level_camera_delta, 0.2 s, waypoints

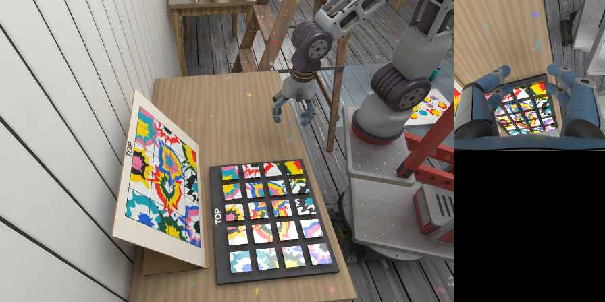R 197 599 618, -1 100 -1, 98 1 -17, 59, tips 19 -38 146, 18 37 146, -18 37 146, -18 -39 146. Camera 746, -1 78 63, 100 1 0

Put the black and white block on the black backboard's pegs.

done
